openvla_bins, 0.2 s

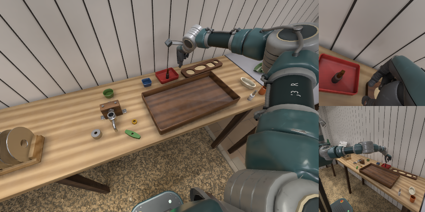R 115 -245 753, 0 60 80, -11 -79 60, 10, tips 15 29 124, 16 64 125, 6 44 74, -10 40 66, -21 39 59. Base. Head -21 52. Camera 578, 0 -61 -79

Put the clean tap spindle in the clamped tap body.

163 140 120 128 140 144 29 128 127 128 127 129 128 128 128 129 128 128 129 128 128 128 128 128 128 128 128
